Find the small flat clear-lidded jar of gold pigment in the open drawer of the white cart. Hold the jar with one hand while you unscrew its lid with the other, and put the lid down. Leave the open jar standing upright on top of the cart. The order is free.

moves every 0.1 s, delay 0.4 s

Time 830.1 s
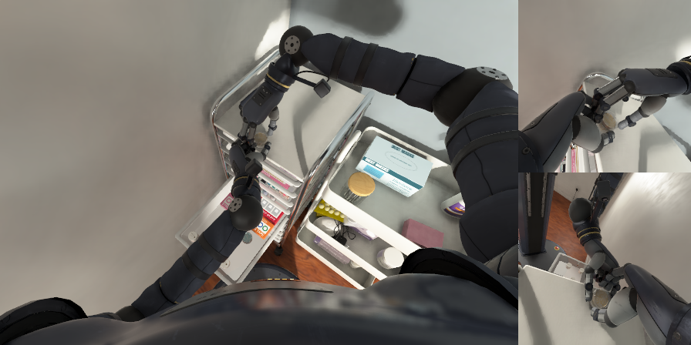C562 R497617343501600500421500439042t518518625i524575625m506575625r490541558l479541552e580563321 L497621342557531576580500440017t515473624i516426625m506455563r490457556l478458551e435628235

Rt499506499i500498499m500498499r500501501
R500500500t500515497i499494499m500495498r500501498l500501498
Rt501523494i499491498m499492497r500500497l501500497
R500500500500497500500t501523494i499489498m499490497r500500497l501501497
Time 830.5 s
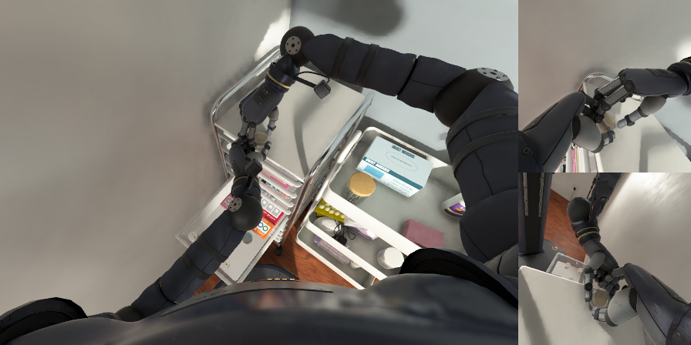C562 R497617343500600500420500440038t516519625i524572626m507572626r490540566l479539559e581564321 L497621342557531576580500440017t516473624i514426625m506455563r490457556l478458551e436627235

R500500500500479500500t501523494i498488497m500489496r500500497l501501497
R500500500501460500500i498488497m500488496r500500497
R499500500500451500500r500500497l500500498
R499499500500453499500t500517496i499491498m500491497e456491512
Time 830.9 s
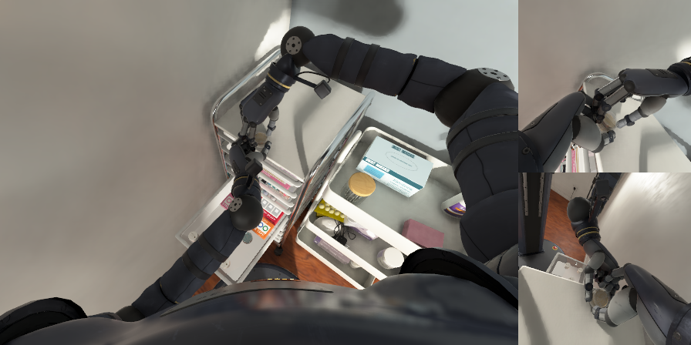C562 R497617343500600500420500440035t517521624i524571626m506572625r490540564l479539557e582564321 L497621342557531576580500440017t517473624i514426625m506455563r490457556l478458551e436628235

R499499499500471499500t500506499i500497499m500497499r500500501l500500501
R500500499500489500500t500499500i500501500m500501500
Rt499499500i500502500m500503500 Lt502463483
R501500500t499499500i500502500
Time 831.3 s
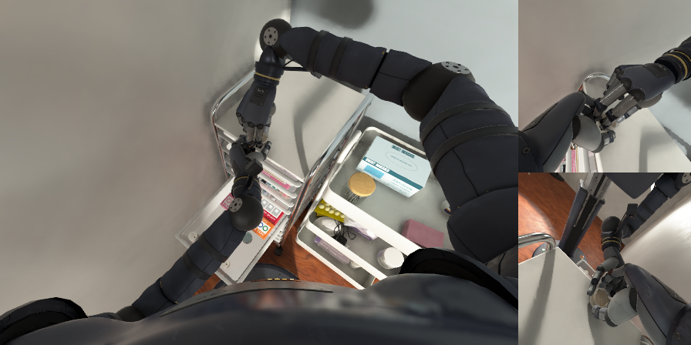C562 R497617343500600500466500406035t518521624i524571625m506572625r490540560l479540554e569564325 L497621342557531576580500440017t517473624i514427625m506455563r490457556l478458551e436627235

hold
R499500500500503499500i501502500
R500500499500521500500m500502500 Lt501463484
R500500499500540500500
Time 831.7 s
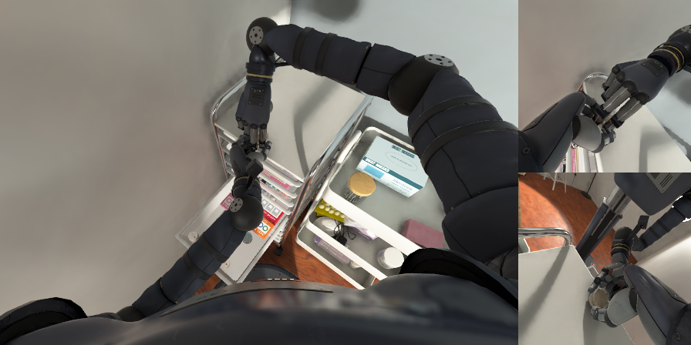C562 R497616343499600500483500402039t519519625i523572625m506573625r490540561l479540555e562562326 L497621342557531576580500440017t517473624i514427625m506455563r490457556l478458551e436628235

R501500500500548500500e544504488
R501500501500546501500m500501501
R500500500500529501500
Rt499500500m500499500r500500502l500500501
